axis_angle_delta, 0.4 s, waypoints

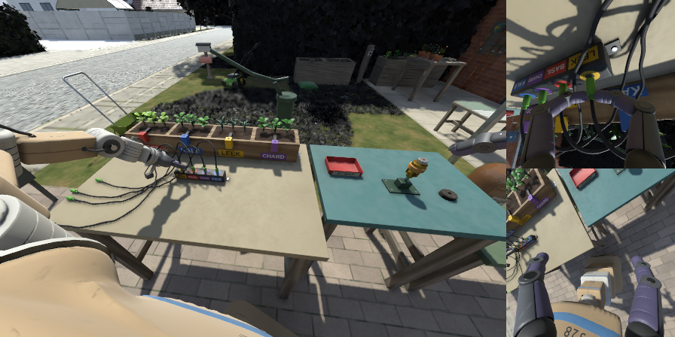R 359 -179 1218, 37 25 -90, -13 -94 -31, 126, tips 0 -74 146, 0 74 147. L 444 597 866, 65 -2 -76, 6 100 3, 8, tips 0 13 130, 0 -11 130. Base. Head 29 42. Camera 93 40 1361, 65 35 -67, 48 -88 0

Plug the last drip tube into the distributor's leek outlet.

right position: 0.0 0.0 0.0; rotation: -0.47 0.88 0.07 0.1
left position: -0.1 -0.2 -1.3; rotation: -0.31 0.95 -0.06 0.6; gripper: 0.0; thumb: 0.0 -2.4 -2.0; index: 0.0 3.4 -3.1
base: 0.0 0.0 0.0
